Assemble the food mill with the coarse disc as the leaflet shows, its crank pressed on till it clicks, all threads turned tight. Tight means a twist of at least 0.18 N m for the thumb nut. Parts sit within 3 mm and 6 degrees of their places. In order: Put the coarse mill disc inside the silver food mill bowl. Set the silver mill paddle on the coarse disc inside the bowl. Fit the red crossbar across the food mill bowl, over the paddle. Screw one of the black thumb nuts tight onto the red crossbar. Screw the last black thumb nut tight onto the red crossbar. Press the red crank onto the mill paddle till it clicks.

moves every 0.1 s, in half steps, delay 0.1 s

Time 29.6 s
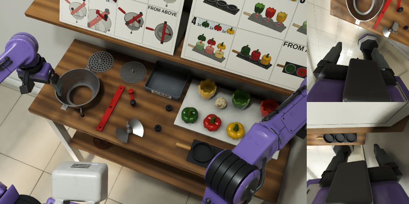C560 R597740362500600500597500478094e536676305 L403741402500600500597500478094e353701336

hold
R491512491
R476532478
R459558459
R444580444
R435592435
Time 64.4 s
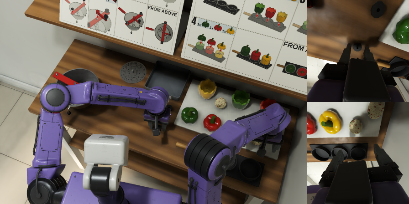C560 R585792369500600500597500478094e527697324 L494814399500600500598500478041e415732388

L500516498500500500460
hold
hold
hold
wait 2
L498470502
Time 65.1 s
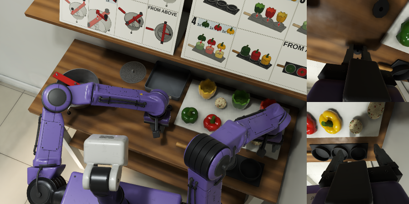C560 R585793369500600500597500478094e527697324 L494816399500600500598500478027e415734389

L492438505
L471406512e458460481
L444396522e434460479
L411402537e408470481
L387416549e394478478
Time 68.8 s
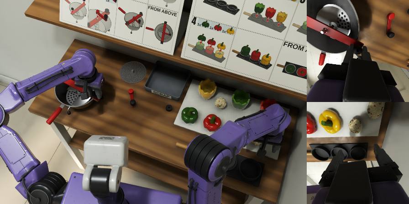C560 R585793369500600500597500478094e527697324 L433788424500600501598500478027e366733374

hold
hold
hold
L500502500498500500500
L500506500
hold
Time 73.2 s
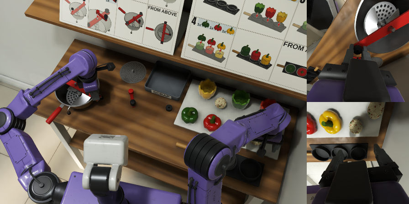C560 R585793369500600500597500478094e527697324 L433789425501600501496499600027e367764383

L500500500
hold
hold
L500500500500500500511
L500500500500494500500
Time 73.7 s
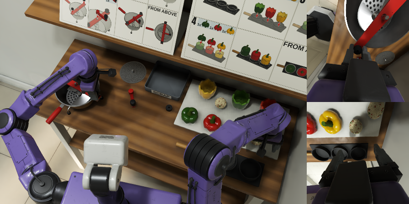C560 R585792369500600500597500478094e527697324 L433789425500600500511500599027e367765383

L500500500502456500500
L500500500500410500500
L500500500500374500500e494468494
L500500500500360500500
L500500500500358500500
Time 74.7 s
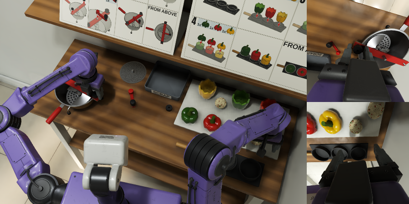C560 R585793369500600500597500478094e527697324 L433789425500600500401500515038e365753380

L500500500500358500500
L500500498500358500500
L500500498500356500500e501468492
L500498500500356500500
L500498500500356500500e504472494
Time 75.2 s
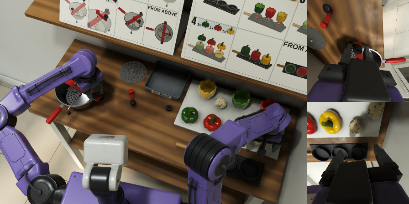C560 R585793369500600500597500478094e527697324 L433789425500600500437500423038e364746378

L500498500500358500500
L500500500500358500500
L500500500500356500500e505470492
L500500500500356500500
L500500500500356500500
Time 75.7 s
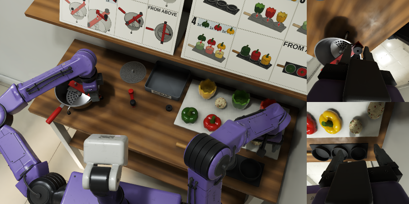C560 R585793369500600500597500478094e527697324 L433789425500600500535500406038e365740376

L500500500500358500500e507468489
L500498500500358500500
L500498498500358500500e509468489
L500498500500364500500
L500500500500402498500
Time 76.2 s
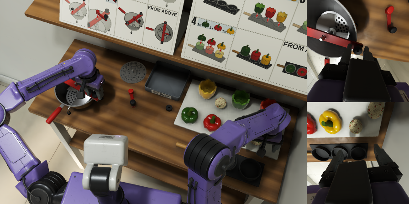C560 R585792369500600500597500478094e527697324 L433789425500600500598500481038e367732374

L500500500
L500500500500482500500
hold
hold
hold
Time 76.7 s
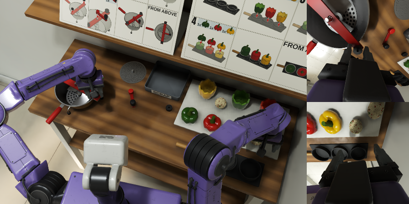C560 R585792369500600500597500478094e527697324 L433789425500600500599500515038e368730373

L500500498500500500462
hold
hold
hold
L500500500500526500500
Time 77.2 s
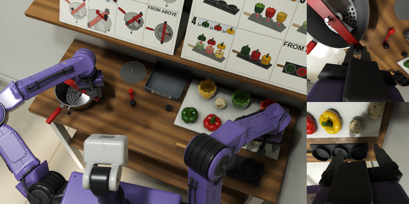C560 R585793370500600500597500478094e527697324 L433789425500600500599500515025e368730373

L500500500500570500500e493524509
L500500500500610500500
L500500500500634500500
L500500500500642500500e489538513
L500500500500644500500
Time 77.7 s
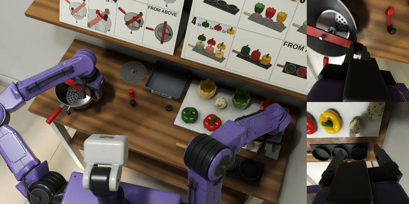C560 R585792369500600500597500478094e527697324 L434789425500600500584500446025e366736375

L500500500498642500500
L500500500498642500500e495536512
L498500500498642500500
L498500500500644500500
L498500500500644500500e497530508
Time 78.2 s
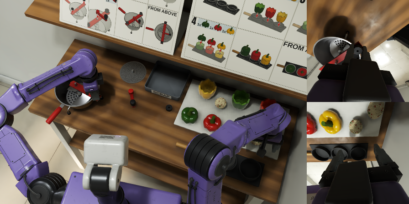C560 R585793369500600500597500478094e527697324 L434789425500600500497500400025e365743377

L498500500500644500500
L498500500500644500500e499534510
L498500500500644500500
L498500500500644500500
L498500502500642502500e503532510
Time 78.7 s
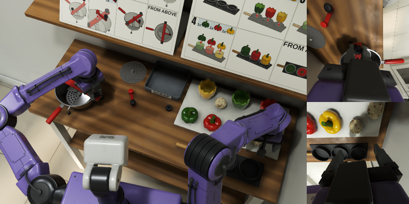C560 R585792369500600500597500478094e527697324 L433789424500600500412500452025e364749379

L500500502500642502500
L500500502500642502500
L500500502500644500500e503534508
L500500500500644500500
L500500500500644500500
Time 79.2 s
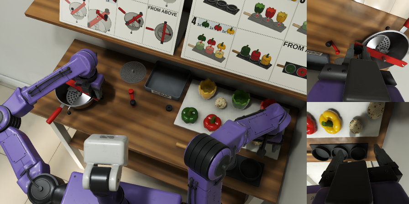C560 R585792369500600500597500478094e527697324 L433789425500600500414500551025e365756381

L500500500500644500500e509536509
L500500500500644500500
L500500500502644500500
L500500500502618500500
L500500500500574500500
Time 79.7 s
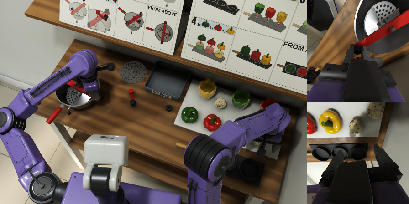C560 R585793369500600500597500478094e527698324 L433789425500600500497500600025e367763382

hold
hold
hold
hold
L500500500500500500513
hold
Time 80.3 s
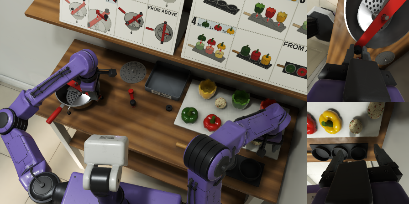C560 R585792369500600500597500478094e527698324 L433789425500600500511500599025e367764383

hold
hold
L500500498502476498500e498502500
L500500498502430500500
L500500500500388500500
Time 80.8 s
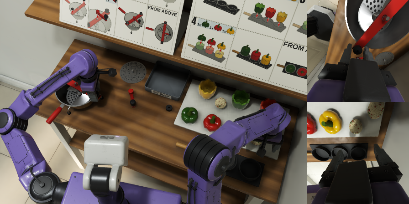C560 R585792369500600500597500478094e527698324 L433789425500600500505500600038e367764383

L500500500500364500500e491466493
L500498500500356500500
L500498500500354500500
L498500500500354500500e495466492
L498500500500354500500
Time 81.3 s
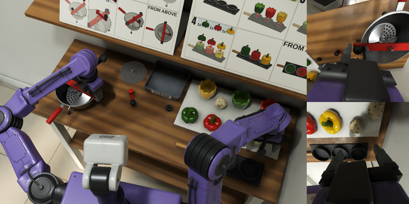C560 R585793369500600500597500478094e527697324 L433789425500600500414500552038e365756381

L500500500502354500500e495476492
L500498500502354500500
L502498500500354500500
L500500500500354500500
L500500500500354500500e499466490
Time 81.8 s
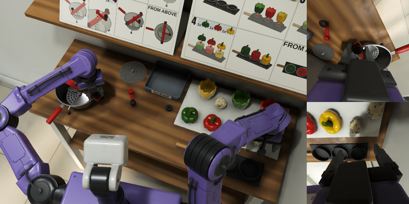C560 R585792369500600500597500478094e527697324 L433789425500600500413500451038e365749379

L500500500500354500500
L500500498500354500500e501474492
L500498500500354500500
L500500498500354500500
L500498500500354500500e501470490
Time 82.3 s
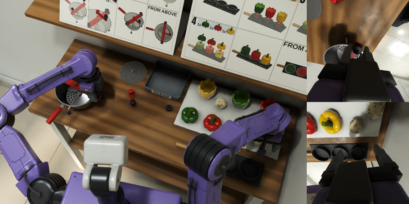C560 R585792369500600500597500478094e527697324 L433789425500600500500500400038e365742377

L500500500500354500500
L500500500500354500500
L500500500500354500500e505466488
L500498500500354500500
L500498500500354500500e507468487
